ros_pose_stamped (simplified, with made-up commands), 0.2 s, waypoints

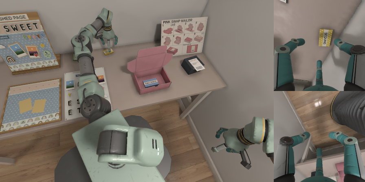R 445 -200 176, -1 0 -100, -38 92 0, 61, tips 0 -38 147, 33 19 147, -33 19 147. L 367 746 89, 1 4 -100, -53 85 3, 89, tips 0 53 146, 45 -26 146, -45 -26 147. Base. Camera 20 -55 822, 34 40 -85, 83 -56 7
right_pose: {position: {x: 0.4450, y: -0.1995, z: 0.1761}, orientation: {x: 0.196, y: -0.981, z: 0.001, w: 0.003}}
right_gripper: {position: 0.0607}
right_thumb: {thumb_x: 0.0000, thumb_y: -0.0384, thumb_z: 0.1470}
right_index: {index_x: 0.0329, index_y: 0.0193, index_z: 0.1469}
right_middle: {middle_x: -0.0334, middle_y: 0.0192, middle_z: 0.1470}
left_pose: {position: {x: 0.3665, y: 0.7458, z: 0.0893}, orientation: {x: -0.274, y: 0.962, z: 0.019, w: 0.013}}
left_gripper: {position: 0.0890}
left_thumb: {thumb_x: 0.0000, thumb_y: 0.0526, thumb_z: 0.1462}
left_index: {index_x: 0.0455, index_y: -0.0264, index_z: 0.1463}
left_middle: {middle_x: -0.0452, middle_y: -0.0263, middle_z: 0.1467}
base: {forward: 0.0000, left: 0.0000, turn_left: 0.000}

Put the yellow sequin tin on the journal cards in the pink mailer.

right_pose: {position: {x: 0.4451, y: -0.1995, z: 0.1761}, orientation: {x: 0.196, y: -0.981, z: 0.001, w: 0.003}}
right_gripper: {position: 0.0600}
right_index: {index_x: 0.0334, index_y: 0.0188, index_z: 0.1462}
right_middle: {middle_x: -0.0333, middle_y: 0.0191, middle_z: 0.1471}
left_pose: {position: {x: 0.3650, y: 0.7550, z: 0.0771}, orientation: {x: -0.276, y: 0.961, z: 0.022, w: 0.013}}
left_gripper: {position: 0.0893}
left_thumb: {thumb_x: 0.0000, thumb_y: 0.0526, thumb_z: 0.1461}
left_index: {index_x: 0.0457, index_y: -0.0267, index_z: 0.1463}
left_middle: {middle_x: -0.0455, middle_y: -0.0265, middle_z: 0.1467}
